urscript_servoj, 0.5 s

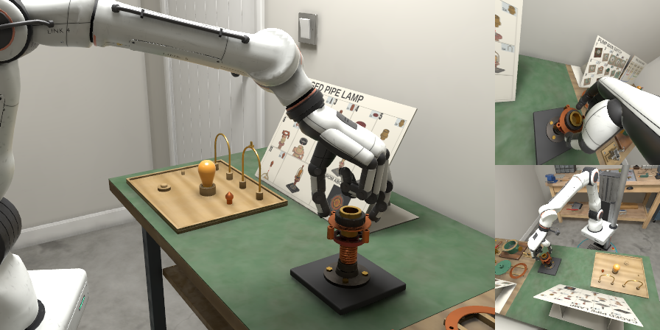R joints -2 10 95 -27 48 12, 699 1 150, 0 0 -100, 97 -26 -1, 42, tips 21 23 176, 22 110 178, 8 62 105, -14 58 91, -31 56 81. Torso joints 364. Camera 477 -853 554, 5 94 -35, 100 -6 -1
servoj([-0.0267, 0.1673, 1.6536, -0.4763, 0.8326, 0.2133])
rq_move(177)
set_thumb([0.021, 0.023, 0.176])
set_index([0.022, 0.110, 0.178])
set_middle([0.008, 0.062, 0.105])
set_ring([-0.014, 0.058, 0.091])
set_little([-0.031, 0.056, 0.081])
set_torso([0.364])

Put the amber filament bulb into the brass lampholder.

servoj([-0.0344, 0.1493, 1.6048, -0.4839, 0.9108, 0.1710])
rq_move(183)
set_thumb([0.021, 0.027, 0.176])
set_index([0.022, 0.107, 0.178])
set_ring([-0.014, 0.057, 0.094])
set_little([-0.030, 0.056, 0.084])
